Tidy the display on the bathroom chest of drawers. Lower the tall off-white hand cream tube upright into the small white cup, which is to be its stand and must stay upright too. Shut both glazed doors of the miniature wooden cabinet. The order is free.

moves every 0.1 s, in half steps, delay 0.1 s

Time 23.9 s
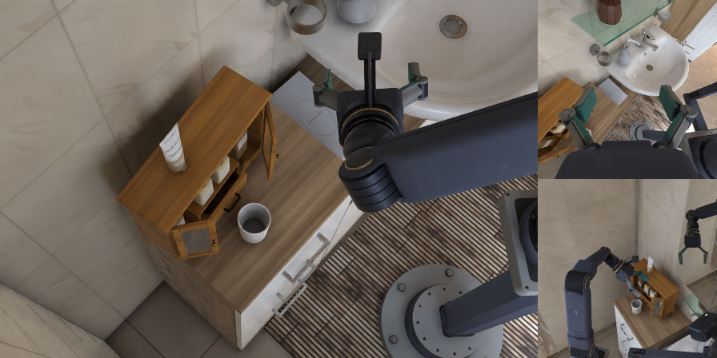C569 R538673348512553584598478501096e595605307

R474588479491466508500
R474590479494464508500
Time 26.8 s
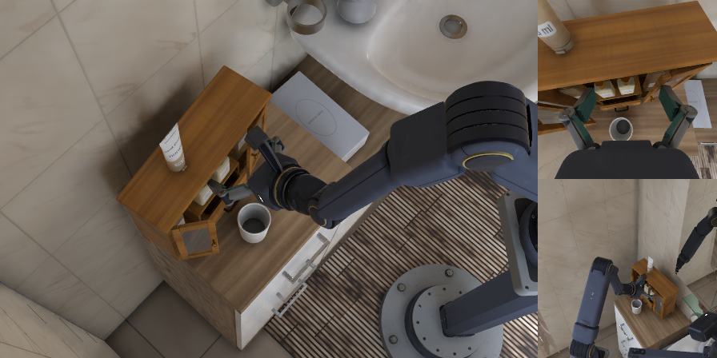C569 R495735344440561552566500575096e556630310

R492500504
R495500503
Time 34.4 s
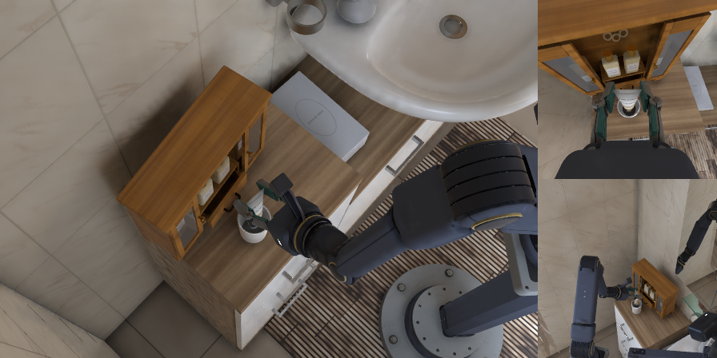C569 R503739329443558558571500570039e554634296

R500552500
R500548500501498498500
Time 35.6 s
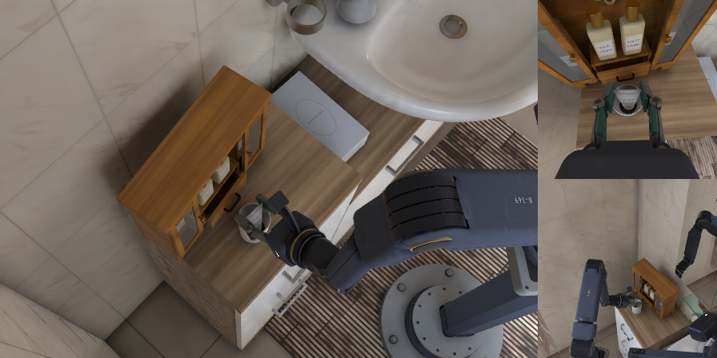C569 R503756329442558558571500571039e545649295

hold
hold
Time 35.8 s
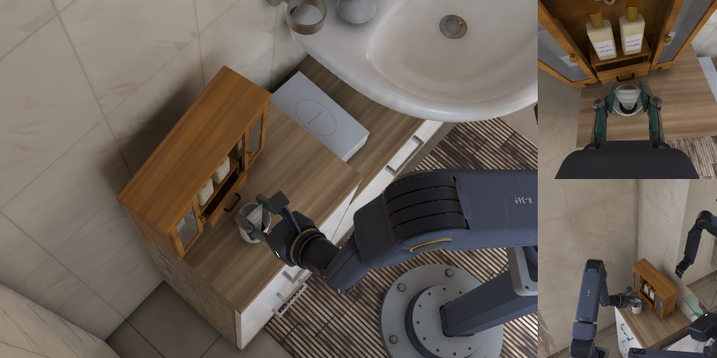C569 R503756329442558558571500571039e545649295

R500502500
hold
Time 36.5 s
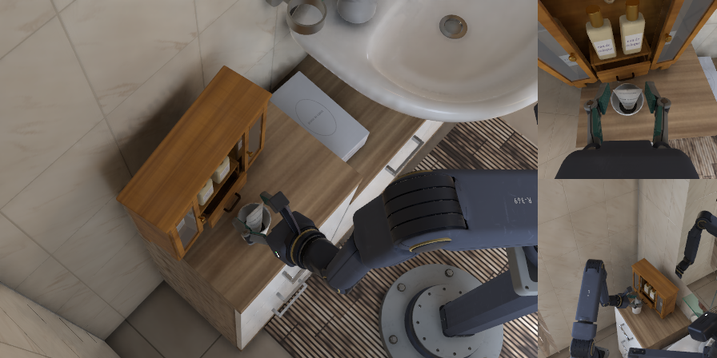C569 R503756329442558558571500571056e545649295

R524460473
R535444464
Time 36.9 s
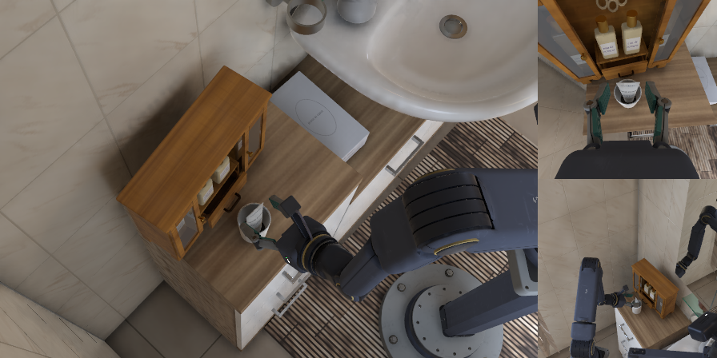C569 R508748324442558558571500571059e550641292

R535444467
R528456472
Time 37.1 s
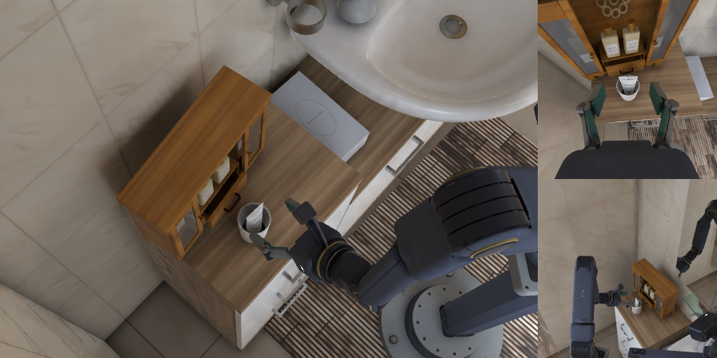C569 R513741319442558558571500571075e555634290

R519466480
R509482489
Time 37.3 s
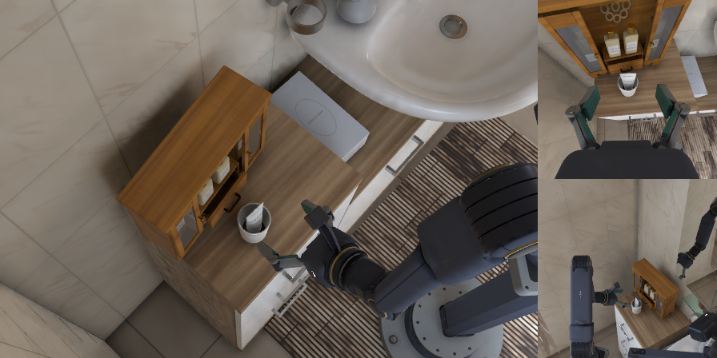C569 R516736316442558558571500571092e560629289

hold
R501500498
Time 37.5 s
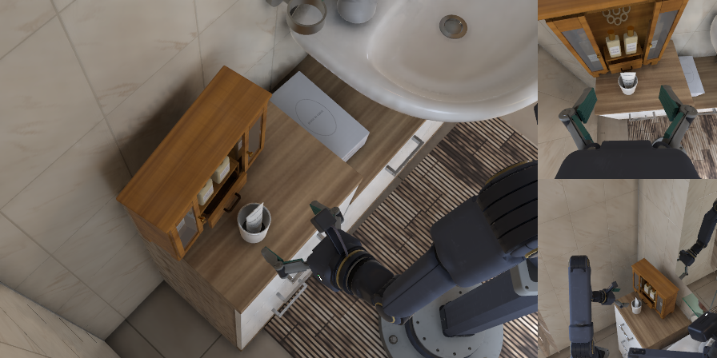C569 R517734315442558558571500571096e562627289

hold
R500500500
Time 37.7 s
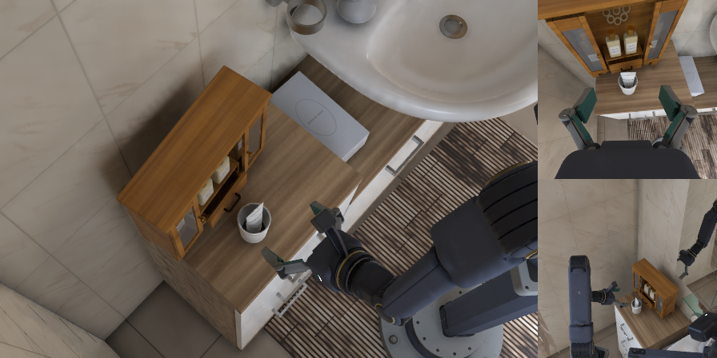C569 R517734315442558558571500571096e562627289

hold
hold
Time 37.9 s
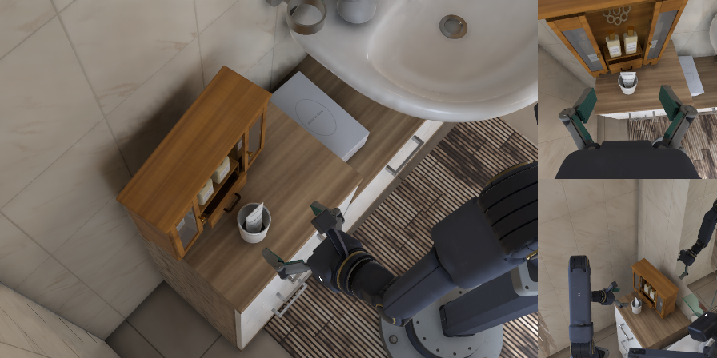C569 R517734315442558558571500571096e562627289

hold
hold
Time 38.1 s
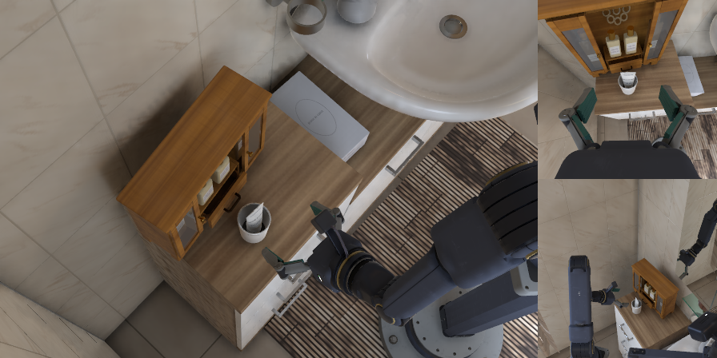C569 R517734315442558558571500571096e562627289

hold
hold
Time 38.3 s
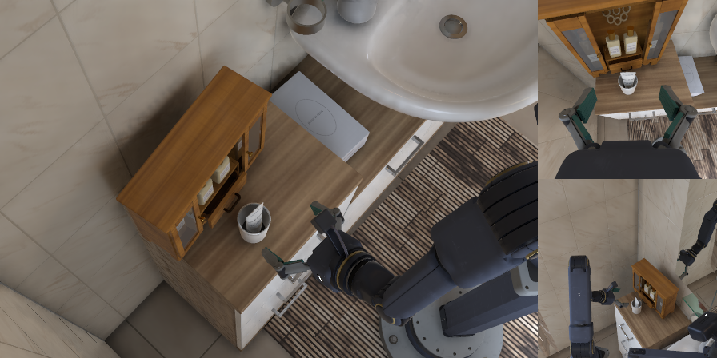C569 R517734315443558558571500571096e562627289

hold
hold
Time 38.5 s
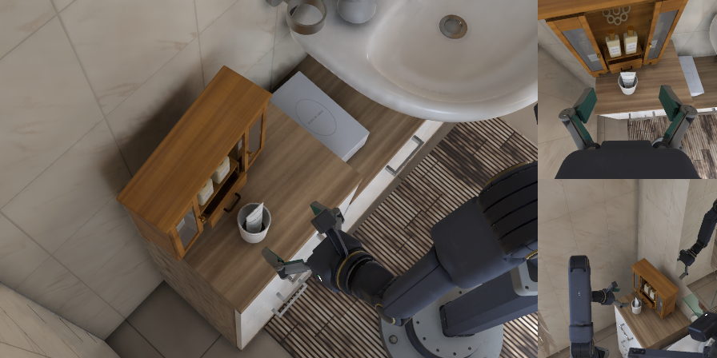C569 R517734315443558558571500571096e562627289

done
